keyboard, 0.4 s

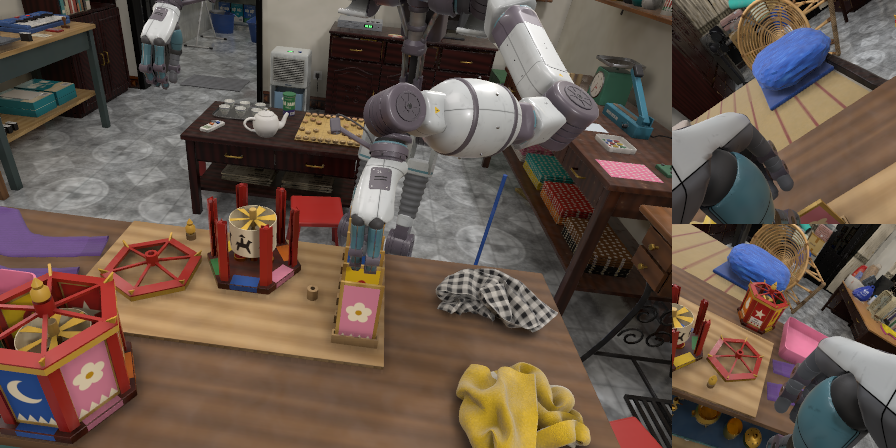R -394 350 1154, 0 100 0, -27 0 -96, 26, tips 22 35 153, 30 82 155, 6 81 154. L 85 475 640, -1 100 1, 11 0 99, 22, tips 21 -37 153, 29 -79 154, 6 -79 154. Camera 694, 5 54 84, 100 -8 0

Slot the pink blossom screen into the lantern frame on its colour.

R> x1 L> f5 x1
